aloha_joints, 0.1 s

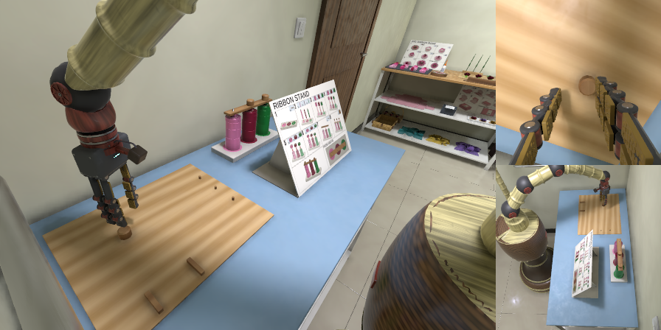R joints -19 46 23 60 0 52 0, 730 239 861, -1 -1 -100, -33 94 0, 45. Torso joints 240. Base. Camera 288 417 1262, 44 -70 -55, -83 -56 5
[-0.328, 0.802, 0.396, 1.043, -0.004, 0.900, -0.006, 0.34, 0.240, 0.000, 0.000, 0.000]

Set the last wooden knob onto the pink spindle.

[-0.345, 0.813, 0.395, 1.034, 0.002, 0.893, 0.005, 0.34, 0.240, 0.000, 0.000, 0.000]
